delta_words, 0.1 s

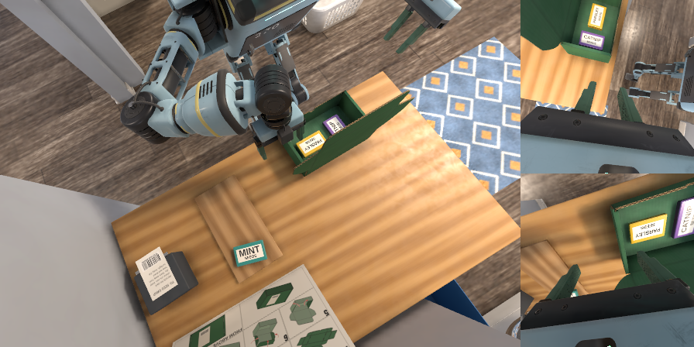R 11 604 241, 9 98 -15, 88 -1 47, 102. L 313 531 491, -43 87 -25, -51 -1 86, 40. Base. Camera 1581, -8 96 26, 100 8 0

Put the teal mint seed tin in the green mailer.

R left 52 down 4 near 46 cw 3 open 3 L right 0 B500500500
